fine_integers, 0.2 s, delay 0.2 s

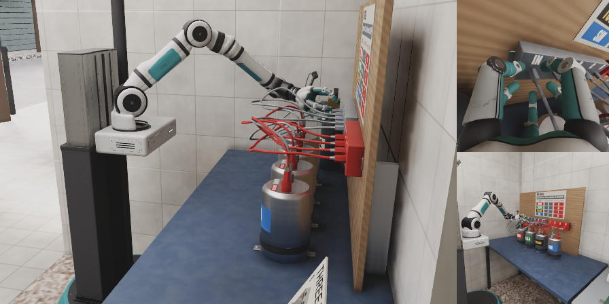R 802 216 300, 90 -39 -20, -43 -72 -54, 54, tips 0 -35 147, 33 -11 147, 20 28 147, -21 28 147, -33 -11 146. Base. Camera 792 -1510 635, -22 93 -29, 97 23 0
80250,21621,30043,-20755,11151,-19119,5389,0,-3510,14662,3329,-1109,14662,2040,2825,14674,-2061,2815,14678,-3308,-1087,14643,0,0,0

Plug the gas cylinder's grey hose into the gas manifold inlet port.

75849,24860,35581,-20681,11180,-19081,5377,0,-3521,14661,3310,-1111,14654,2053,2823,14681,-2050,2781,14667,-3320,-1093,14638,13,-6,-4
